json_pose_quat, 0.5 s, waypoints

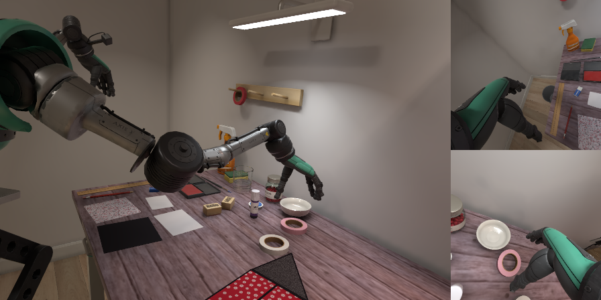R 446 -721 109, 0 1 -100, 41 -91 -1, 96, tips 15 -12 123, 21 106 124, 4 106 125, -13 107 122, -28 104 102. L 501 -47 362, 0 0 -100, -100 0 0, 96, tips 15 12 123, 21 -106 124, 4 -106 125, -13 -107 122, -28 -104 102. Camera -421 -676 449, 95 19 -25, 21 -98 5
{"right": {"position": [0.446, -0.721, 0.109], "rotation": [0.003, -0.978, -0.208, -0.001], "gripper": 0.096, "thumb": [0.015, -0.012, 0.123], "index": [0.021, 0.106, 0.124], "middle": [0.004, 0.106, 0.125], "ring": [-0.013, 0.107, 0.122], "little": [-0.028, 0.104, 0.102]}, "left": {"position": [0.501, -0.047, 0.362], "rotation": [0.000, 0.707, -0.707, 0.000], "gripper": 0.096, "thumb": [0.015, 0.012, 0.123], "index": [0.021, -0.106, 0.124], "middle": [0.004, -0.106, 0.125], "ring": [-0.013, -0.107, 0.122], "little": [-0.028, -0.104, 0.102]}}

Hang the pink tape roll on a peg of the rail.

{"right": {"position": [0.447, -0.721, 0.052], "rotation": [-0.001, -0.984, -0.176, -0.004], "ring": [-0.013, 0.105, 0.122], "little": [-0.028, 0.103, 0.103]}}
